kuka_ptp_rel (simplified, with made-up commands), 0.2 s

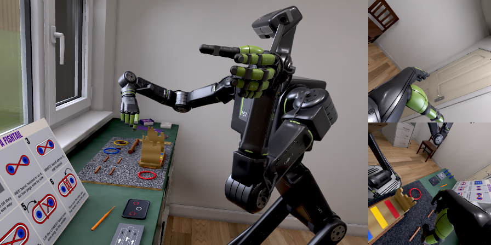R joints 46 53 -25 83 97 -102 -70, 457 -330 170, -1 -1 -100, 0 100 -1, 35, tips 15 12 111, 15 81 112, 6 44 74, -10 40 66, -22 39 59. L joints 49 16 13 136 -20 -99 96, 456 430 514, 100 6 6, 5 -99 13, 96, tips 15 12 123, 21 -106 124, 4 -106 125, -13 -107 122, -28 -104 102. Torso joints 377. Base. Camera 664 851 515, -34 -91 -24, -94 32 10

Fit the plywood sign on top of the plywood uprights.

R: PTP_REL {A1 -0.01, A2 0.02, A3 0.01, A4 0.11, A5 0.01, A6 0.00, A7 0.08}
L: PTP_REL {A1 -0.03, A2 0.02, A3 0.10, A4 0.02, A5 0.08, A6 0.01, A7 -0.02}
SET_base({forward -1.4, left -37.0, turn_left -3.67})
